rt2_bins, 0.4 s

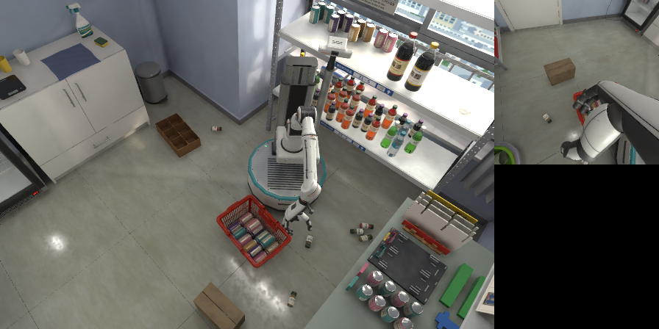R 744 8 668, 32 39 -86, 4 -92 -40, 84, tips 21 14 177, 33 119 178, 9 119 178, -14 57 94, -31 56 84. Base. Camera 1515 -265 2333, -59 -2 -81, -5 100 1

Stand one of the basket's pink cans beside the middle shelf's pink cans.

0 107 79 74 121 154 99 98 128 128 128 128 128 128 128 128 128 128 128 128 128 128 128 128 128 128
